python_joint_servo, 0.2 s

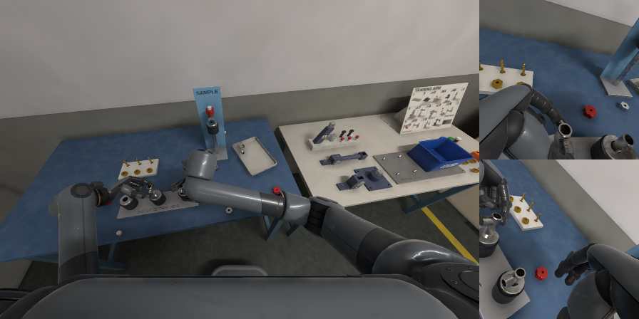R joints 38 9 -66 101 11 -78 49, 455 174 159, 0 0 -100, 82 57 0, 69, tips 17 4 124, 27 90 124, 6 89 124, -13 40 66. L joints -16 15 27 115 61 -79 20, 425 367 113, 6 -76 -65, -92 -29 26, 18, tips 15 -22 123, 25 -68 125, 6 -45 63, -14 -43 56. Torso joints 798. Base. Head 0 52. Camera 126 0 696, 62 0 -79, 0 -100 0
right.servo_j([0.667, 0.157, -1.151, 1.771, 0.200, -1.359, 0.847])
right.gripper.move(0.069)
right.move_thumb(0.017, 0.004, 0.124)
right.move_index(0.027, 0.090, 0.124)
right.move_middle(0.006, 0.089, 0.124)
right.move_ring(-0.013, 0.040, 0.066)
left.servo_j([-0.274, 0.262, 0.470, 2.004, 1.060, -1.383, 0.355])
left.gripper.move(0.018)
left.move_thumb(0.015, -0.022, 0.123)
left.move_index(0.025, -0.068, 0.125)
left.move_middle(0.006, -0.045, 0.063)
left.move_ring(-0.014, -0.043, 0.056)
torso.move(0.798)
base.move(0.000, 0.000, 0.000)
head.move(0.000, 0.907)

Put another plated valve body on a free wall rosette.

right.move_thumb(0.016, 0.004, 0.124)
right.move_index(0.027, 0.090, 0.125)
right.move_ring(-0.013, 0.040, 0.067)
left.servo_j([-0.277, 0.264, 0.460, 2.008, 1.040, -1.380, 0.359])
left.gripper.move(0.003)
left.move_thumb(0.021, -0.046, 0.116)
left.move_index(0.023, -0.044, 0.116)
left.move_ring(-0.013, -0.043, 0.056)
